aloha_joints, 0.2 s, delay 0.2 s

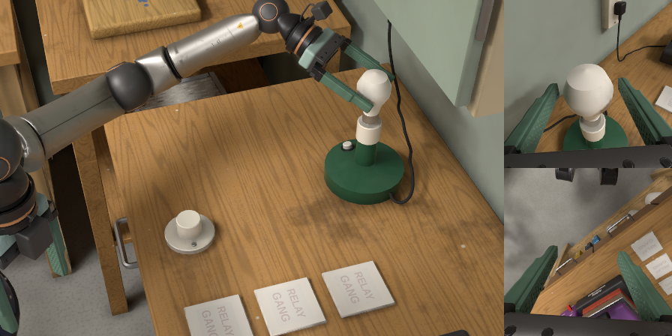R joints 154 -3 -118 64 -22 100 -124, 346 24 321, 0 0 -100, 0 100 0, 80. L joints 51 78 -13 50 -77 62 -45, 517 693 210, 92 -4 -38, -5 -100 0, 80. Torso joints 272. Camera 835 -333 1054, -35 63 -70, 88 47 -1
[0.899, 1.362, -0.229, 0.878, -1.353, 1.075, -0.785, 0.99, 2.695, -0.045, -2.056, 1.121, -0.378, 1.749, -2.165, 1.00, 0.272]

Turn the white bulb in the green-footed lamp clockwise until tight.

[0.628, 1.556, -0.303, 1.147, -1.340, 0.742, -0.401, 0.99, 2.692, -0.044, -2.057, 1.123, -0.379, 1.746, -2.165, 1.00, 0.273]
